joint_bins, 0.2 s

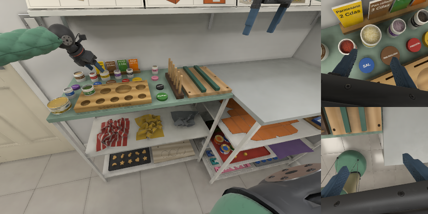R joints 16 119 5 115 124 -96 24, 505 -542 309, 0 0 -100, 0 -100 0, 110. L joints 101 40 -94 99 88 -63 20, 875 88 97, 38 -32 -87, -65 -76 0, 68. Torso joints 482. Base. Camera 138 -31 398, 70 -25 -67, -34 -94 0

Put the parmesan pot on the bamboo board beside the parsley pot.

128 128 128 128 128 128 128 255 121 117 131 105 143 131 86 158 127 128 128 128
